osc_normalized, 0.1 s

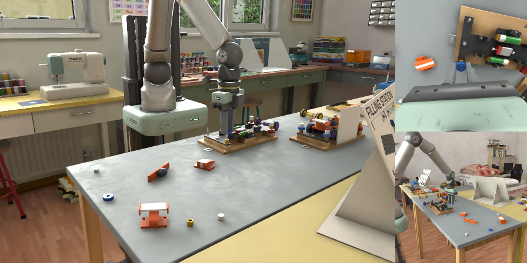R 490 -6 80, 0 0 -100, -26 96 0, 23. Camera 1189 -623 373, -77 56 -31, 58 81 0

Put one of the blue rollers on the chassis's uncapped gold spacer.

[0.001, 0.001, -0.012, 0.000, 0.000, 0.000, 0.99]
